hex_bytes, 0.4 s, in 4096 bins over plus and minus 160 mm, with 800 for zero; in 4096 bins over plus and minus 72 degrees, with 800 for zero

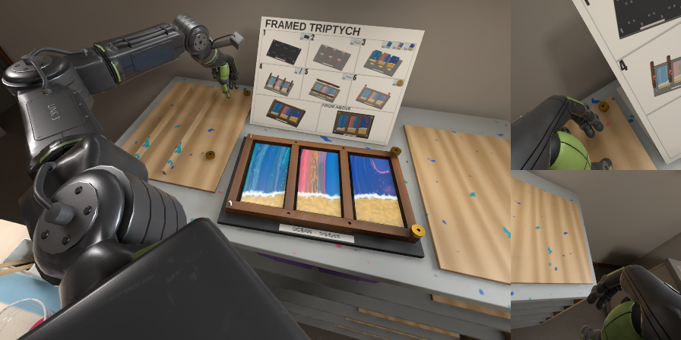R 493 285 -4, -1 100 0, 75 1 66, 28, tips 15 25 124, 24 68 126, 6 69 125, -10 40 66, -21 39 60. L -76 403 665, 15 99 -5, -25 -1 -97, 36, tips 15 -22 124, 24 -73 125, 6 -72 125, -10 -40 66, -22 -39 59. Base. Head 49 50. Camera 496, 0 77 64, 100 0 0

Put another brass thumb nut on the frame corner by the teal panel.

7FF812807800800800B3E80080080080080080080080080080080080080080080086A39188B7F785282DA02800800800800800800800800800800800800800800800800800800800800
